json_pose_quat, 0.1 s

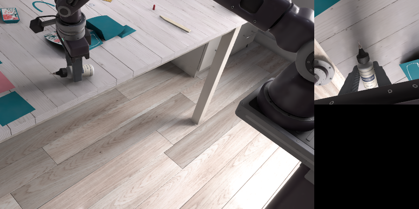R 626 138 30, 9 -14 -99, 96 -25 13, 34. Camera 35 573 614, 41 -61 -67, -71 -68 18
{"arm": {"position": [0.626, 0.138, 0.030], "rotation": [0.083, 0.790, 0.607, -0.004], "gripper": 0.034}}

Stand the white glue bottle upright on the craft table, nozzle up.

{"arm": {"position": [0.629, 0.140, 0.036], "rotation": [0.075, 0.811, 0.577, 0.067], "gripper": 0.032}}
